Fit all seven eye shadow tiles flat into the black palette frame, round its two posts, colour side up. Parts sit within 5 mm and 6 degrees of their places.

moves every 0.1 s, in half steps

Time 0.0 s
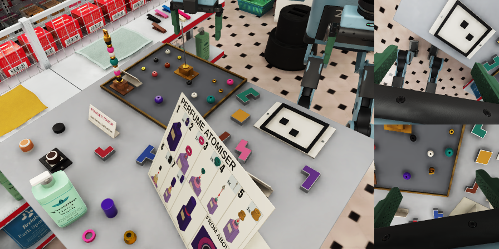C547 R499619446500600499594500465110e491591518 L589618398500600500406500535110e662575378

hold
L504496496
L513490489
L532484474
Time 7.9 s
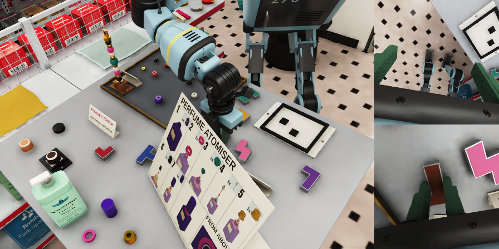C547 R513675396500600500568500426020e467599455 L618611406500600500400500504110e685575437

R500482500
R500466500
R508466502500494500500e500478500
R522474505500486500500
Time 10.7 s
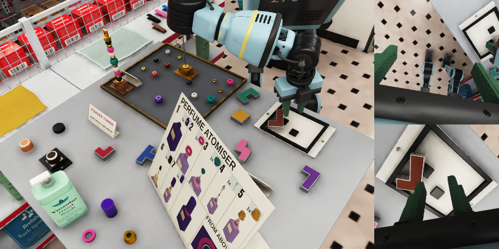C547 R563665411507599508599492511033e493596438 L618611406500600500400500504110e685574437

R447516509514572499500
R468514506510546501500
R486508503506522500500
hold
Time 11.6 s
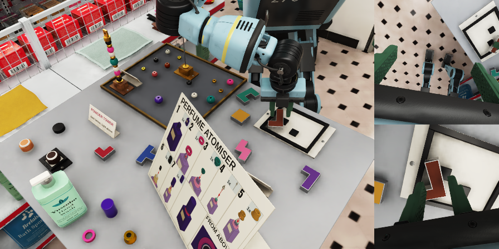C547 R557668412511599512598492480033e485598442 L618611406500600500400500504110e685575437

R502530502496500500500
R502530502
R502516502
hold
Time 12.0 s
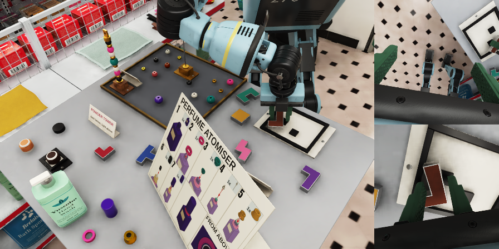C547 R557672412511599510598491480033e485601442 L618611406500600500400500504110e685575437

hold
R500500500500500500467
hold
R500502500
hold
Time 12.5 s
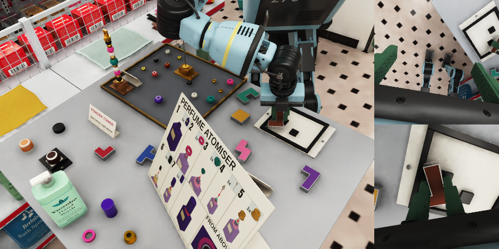C547 R557672412511599510598491480021e485601442 L618611406500600500400500504110e685575437

hold
hold
R500484500
R500468500
R506470498498494500500
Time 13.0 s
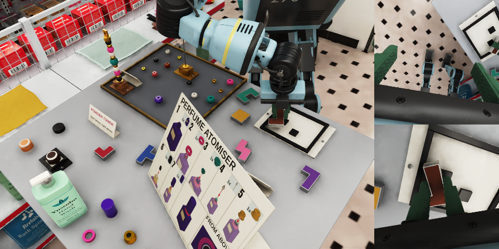C547 R557669412511599510598491480020e485599442 L618611406500600500400500504110e685575437

R512482499496484502500e512484493
R524488497494468504500e531484484
R536488496492454504500e541486480
R546490495490442503500
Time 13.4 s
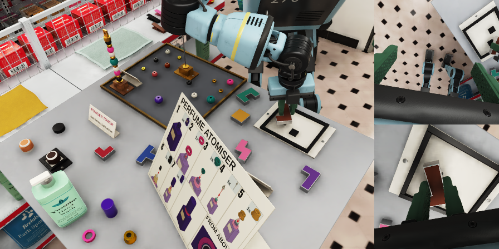C547 R562666412507599508600493502020e490596439 L618611406500600500400500504110e685575437

R552492493490434503500
R556496493490432503500
R556500493490432501500
R550506495490438499500e549498487
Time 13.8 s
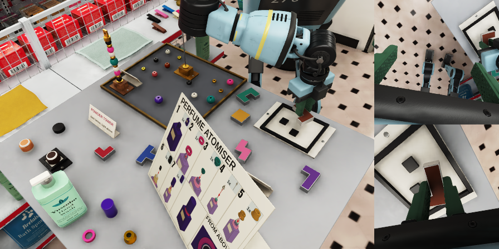C547 R574665410502600503586497550020e502596435 L618611406500600500400500504110e685575437

R542508496494446500500
R530510496496462502500
R518512497498478502500
R506522498500490502500
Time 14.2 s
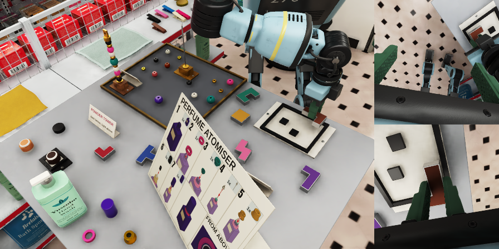C547 R581667410501600500568500574020e509597434 L618611406500600500400500504110e685575437

R502528500
R500520502
hold
hold
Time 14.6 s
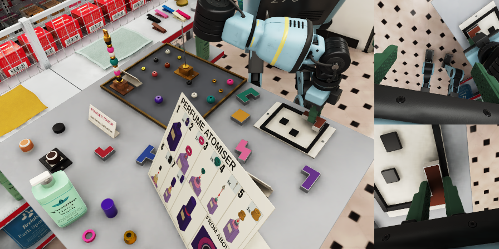C547 R581671410500600500567500575020e510599434 L618611406500600500400500504110e685575437

hold
R498504500
R498508500
R498512500
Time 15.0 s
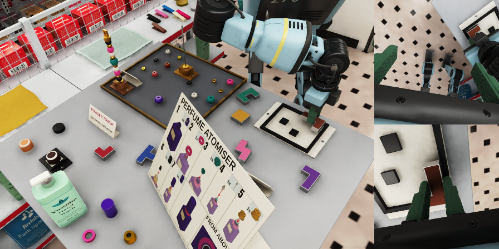C547 R581672410500600500567500574020e510600434 L618611406500600500400500504110e685575437

R500514500
R500510500
R500504498500500500511
R500502498
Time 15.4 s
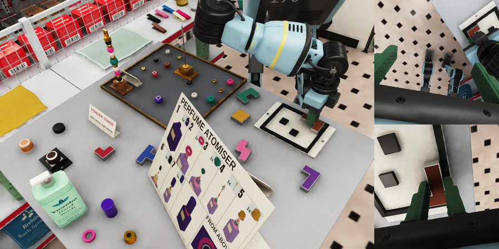C547 R581674409500600500567500574030e510601434 L618611406500600500400500504110e685575437

hold
hold
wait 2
R500484500
R500472500500500500503
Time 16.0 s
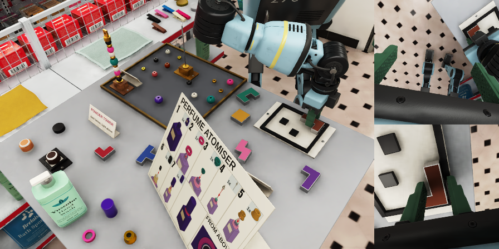C547 R581673410500600500567500574031e510601434 L618611406500600500400500504110e685575437

R496472492
R491482479
R484486457e500488500
R478486435
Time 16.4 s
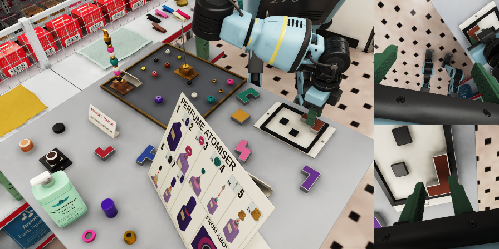C547 R579669405500600500567500574034e509598434 L618611406500600500400500504110e685575437

R473488414
R468494404500502500500
R466502400
R468506402
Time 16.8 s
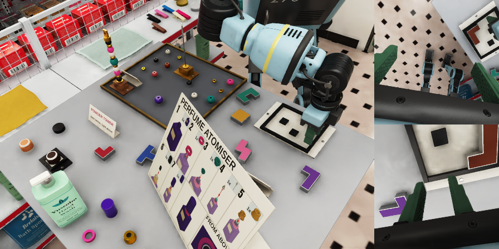C547 R573667388500600501567499574034e513600433 L618611406500600500400500504110e685575437

R469512410498502502500e554512495
R474514422
R483516447
R490514471
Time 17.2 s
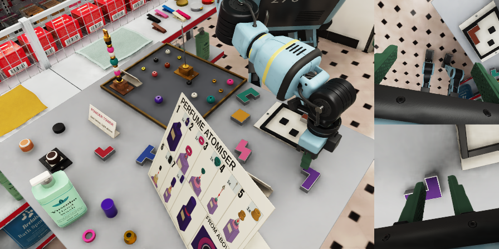C547 R567669369500600500568500573034e525603433 L618611406500600500400500504110e685575437

R497508488
hold
hold
R500502500
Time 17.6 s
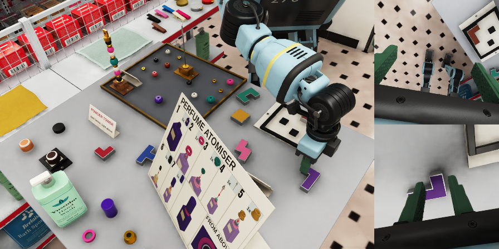C547 R567670367500600500568500573034e527604433 L618611406500600500400500504110e685575437

R500504500
R500516500
R500528500
R500526500
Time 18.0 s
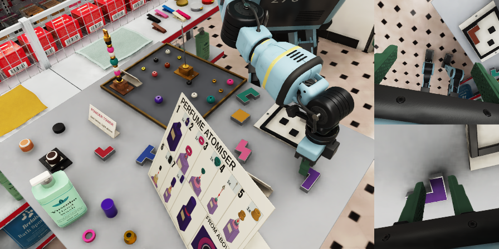C547 R567674367500600500568500573034e528606433 L618611406500600500400500504110e685575437

R500512500
hold
hold
hold
R500500500500500500466
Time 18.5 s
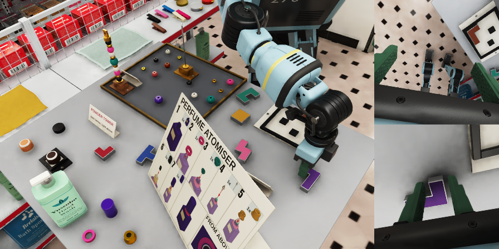C547 R567675367500600500568500573034e528607433 L618611406500600500400500504110e685575437

hold
hold
hold
hold
hold
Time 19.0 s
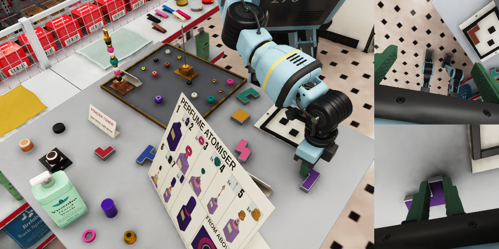C547 R567675367500600500568500573020e528607433 L618611406500600500400500504110e685575437

R500484500
R500468502
R503464512
R506470528
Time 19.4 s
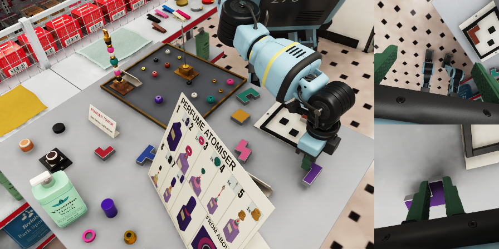C547 R567669369500600499568501573020e525604433 L618611406500600500400500504110e685575437

R511476555e442472499
R516478577502498498500e434468502
R517482591
R520492605500498500500
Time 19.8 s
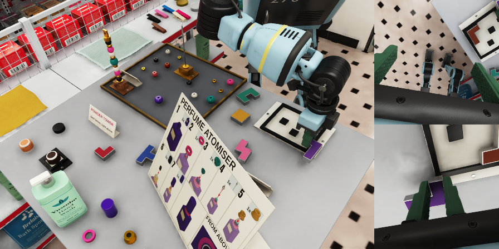C547 R570665386500600500567500574020e512598433 L618611406500600500400500504110e685575437

R522504607500498500500
R517514581e476498505
R509518547502498500500e492502502
R505516518e500504500
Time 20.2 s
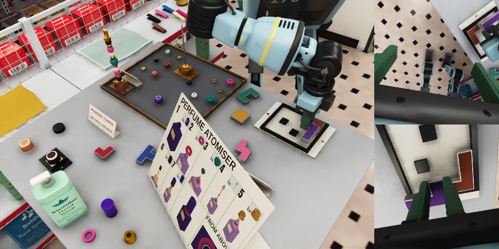C547 R573668401500600500566500575020e505597434 L618611406500600500400500504110e685575437

R502512504
hold
hold
hold
R500502500
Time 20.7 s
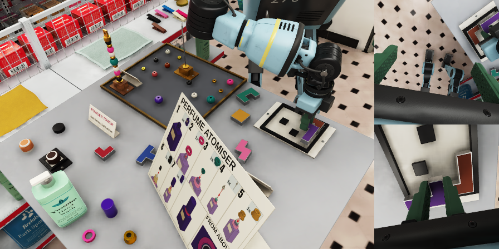C547 R573669401500600500566500575020e506598434 L618611406500600500400500504110e685575437

R500504500
R500512500
R500516500
R500518502
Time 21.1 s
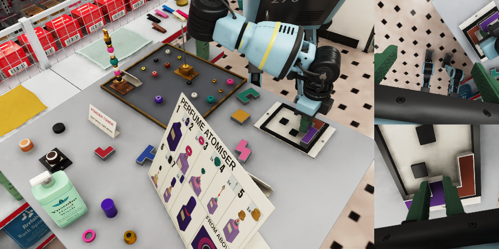C547 R573672401500600500566500575020e506599434 L618611406500600500400500504110e685575437

R502518502
R502512500
R500506500500502500511
hold
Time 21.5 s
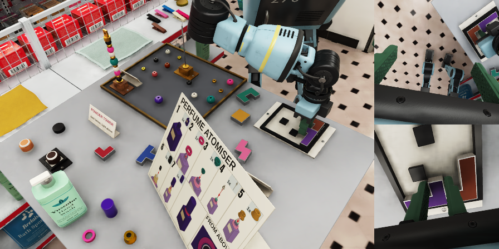C547 R573674401500600500567500574031e506601434 L618611406500600500400500504110e685575437

hold
hold
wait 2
R500486498
R498472498500500500503
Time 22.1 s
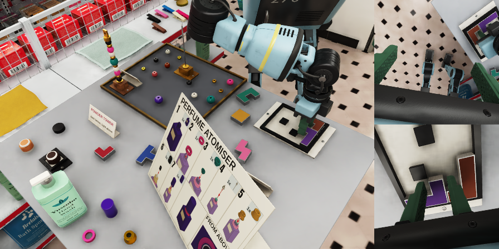C547 R573672401500600500567500574031e506600434 L618611406500600500400500504110e685575437

R492472498500506500500
R482484499500516500500
R462488494500534500500
R445486487500552500500e457488512
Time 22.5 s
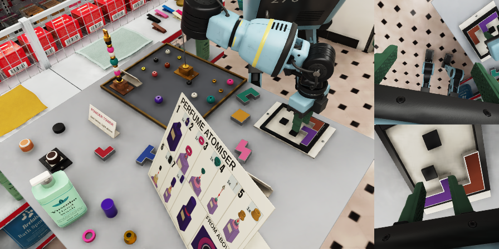C547 R567668400500600500579500561034e502598435 L618611406500600500400500504110e685575437

R429488484500566500500e447484517
R419492483500574500500e439488522
R415496483500576500500e443492523
R417500483500578500500
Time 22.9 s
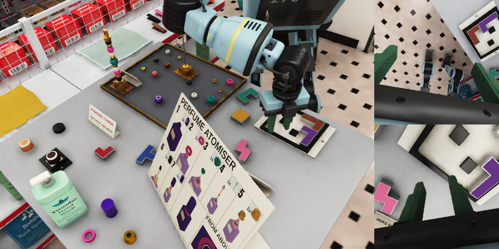C547 R550667397500600500599500511034e490596439 L618611406500600500400500504110e685575437

R417504483500578500500
R417508483500576500500
R425510484500570500500e461500522
R437514488500560500500
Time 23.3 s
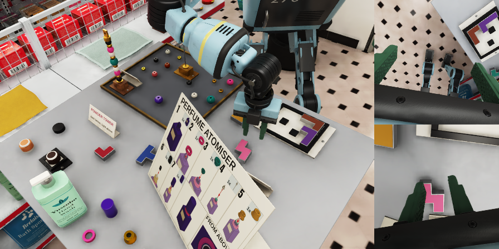C547 R534669393500600500591500458034e480596445 L618611406500600500400500504110e685575437

R454514491500542502500
R472512494500524502500
R488508497500510500500
hold
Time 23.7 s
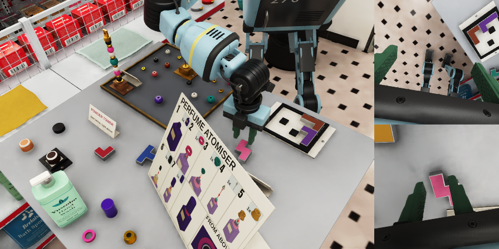C547 R528671392500600500582500443034e477597447 L618611406500600500400500504110e685575437

hold
hold
R502516500
R502530500500498500500
R500526502
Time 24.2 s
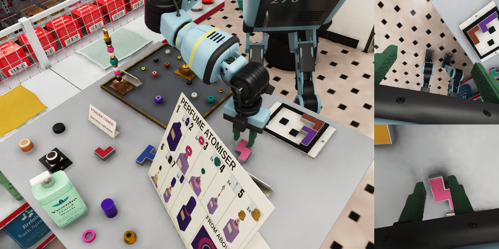C547 R529674392500600500583500444034e477599446 L618611406500600500400500504110e685575437

R500512500
hold
hold
R500500500500500500466
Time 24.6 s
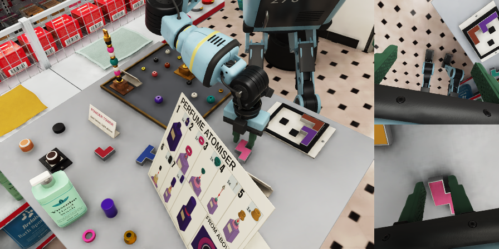C547 R529675392500600500583500444034e477600446 L618611406500600500400500504110e685575437

hold
hold
hold
hold
hold
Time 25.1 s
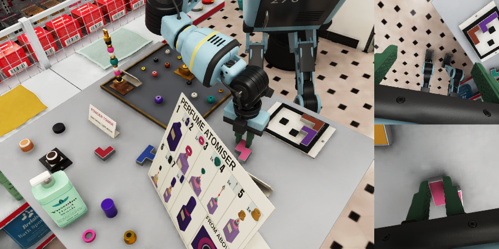C547 R529675392500600500583500444020e477600446 L618611406500600500400500504110e685575437

R500482500
R502466500
R508466502500494500500
R514478507500484500500
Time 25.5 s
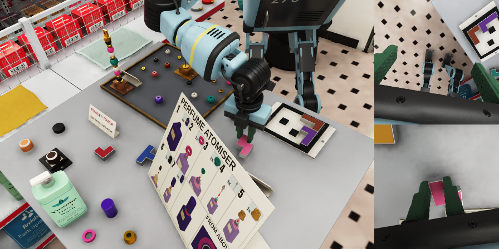C547 R530670393500600500585500447020e477598447 L618611406500600500400500504110e685575437

R529482514500466500500e510486493
R545480521500448500500e515482491
R559480525500434500500e521486487
R564484530502428500500e525492485
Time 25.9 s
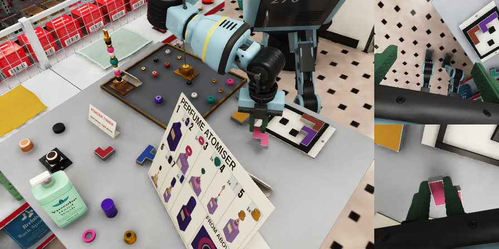C547 R540666397500600500599500485020e480595445 L618611406500600500400500504110e685575437

R568490530502424500500e535496480
R570494530500422500500e537498480
R570498532500422500500e539500480
R566504532500424498500e537502482
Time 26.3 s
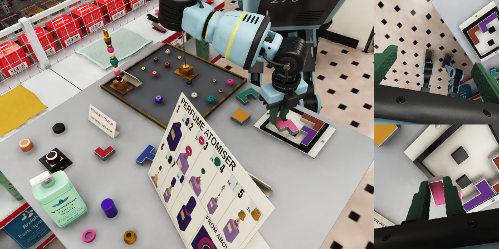C547 R555665404500600500591500542020e487594441 L618611406500600500400500504110e685575437

R560508528500430498500
R553512523500440500500
R537514516500458500500
R521514509500476498500
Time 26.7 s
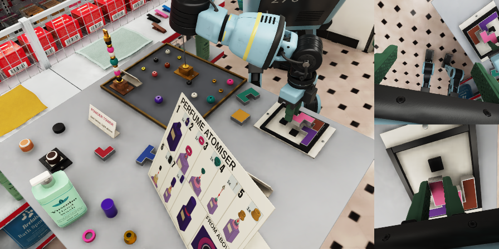C547 R564668409500600500568500573020e495596437 L618611406500600500400500504110e685575437

R508512502
R502508500500498500500
R500506500
hold
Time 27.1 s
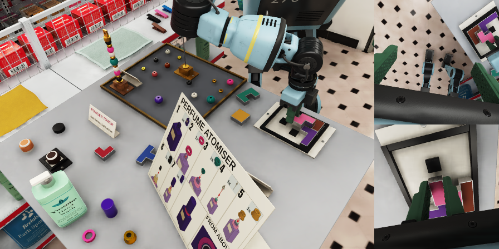C547 R565669409500600500566500575020e495597437 L618611406500600500400500504110e685575437

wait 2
R498500500
R498504500
R500510500
R500516500
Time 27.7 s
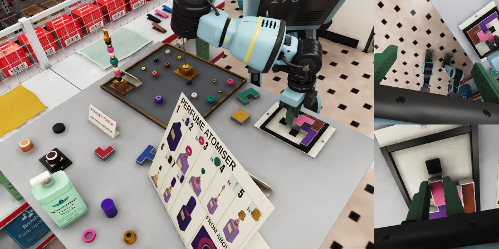C547 R565671409500600500567500575020e495598437 L618611406500600500400500504110e685575437

R500518500
R500516500
R500512500
R500506500500498500511
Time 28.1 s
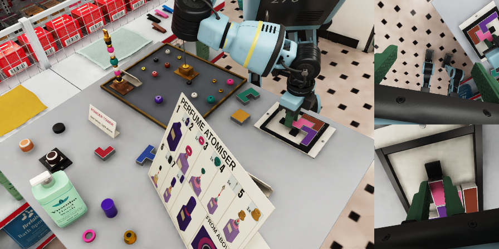C547 R565674409500600500566500575020e496600437 L618611406500600500400500504110e685575437

R500502500
R500502502500500500500
hold
R500500500
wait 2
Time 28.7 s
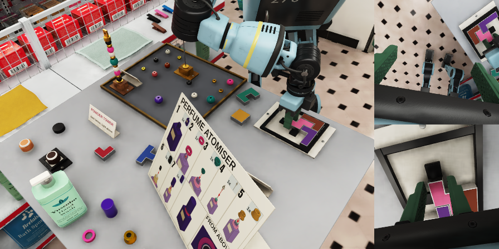C547 R565674409500600500566500575031e496600437 L618611406500600500400500504110e685575437

R500486500
R498472500500500500503e494478502
R488474499500504500500
R472484498500510500500
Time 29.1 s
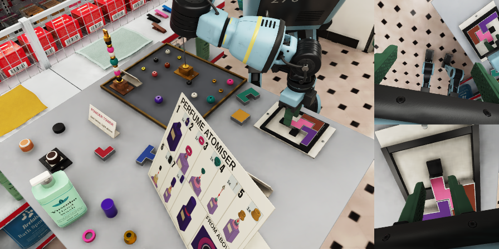C547 R564670409500600500567500574034e495597438 L618611406500600500400500504110e685575437

R444490497500518500500
R416492497500526500500
R392496496500532500500e417490543
R378498497500538500500e413490553
